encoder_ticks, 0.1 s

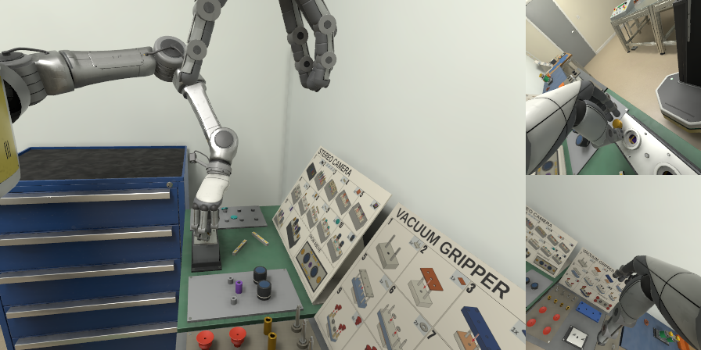R joints 81 85 -40 99 -93 92 -146, 569 -336 499, 0 0 -100, 100 0 0, 104, tips 9 -10 133, 25 112 135, 7 113 135, -11 113 131. L joints 94 49 -126 97 -18 33 76, 527 90 93, 0 1 -100, 35 94 1, 22, tips 15 -31 134, 25 -70 136, 7 -70 135, -11 -43 71. Torso joints 792. Base. Camera 516 -672 509, 19 93 -32, 98 -18 4
2971,3010,1598,3169,991,3097,388,104,9,-10,133,25,112,135,7,113,135,-11,113,131,3121,2611,614,3155,1840,2426,2911,22,15,-31,134,25,-70,136,7,-70,135,-11,-43,71,792,0,0,2048

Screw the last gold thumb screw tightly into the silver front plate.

2971,3010,1597,3169,990,3097,388,104,9,-10,133,25,112,135,7,113,135,-11,113,131,3137,2663,573,3293,1886,2139,3101,22,15,-31,134,25,-70,136,7,-70,135,-11,-43,71,792,0,0,2048
